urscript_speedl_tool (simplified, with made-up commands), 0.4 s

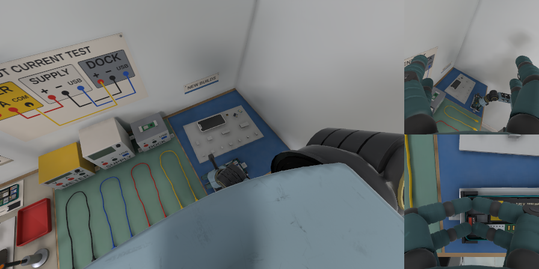R 51 678 181, -17 94 29, 88 1 48, 0, tips 19 -7 109, 19 8 109, -19 7 109, -19 -8 109. L -452 69 115, 73 7 68, 65 -40 -65, 112, tips 19 66 131, 19 -66 131, -19 -66 131, -19 66 131. Base. Head -28 60. Camera 720, 0 87 50, 100 0 0

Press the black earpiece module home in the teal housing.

right: speedl(in_tool([-0.003, 0.001, 0.016, -0.04, 0.11, -0.01]), a=5)
right: rq_move(255)
right: set_thumb([0.000, 0.001, -0.001])
right: set_index([0.000, -0.005, -0.005])
right: set_middle([0.000, -0.004, -0.005])
right: set_ring([0.000, 0.003, -0.004])
left: speedl(in_tool([0.000, 0.000, 0.000, 0.00, 0.00, 0.00]), a=5)
left: rq_move(0)
left: set_thumb([0.000, 0.000, 0.000])
left: set_index([0.000, 0.000, 0.000])
left: set_middle([0.000, 0.000, 0.000])
left: set_ring([0.000, 0.000, 0.000])
set_base([0.000, 0.000, 0.000])
set_head([0.00, 0.00])
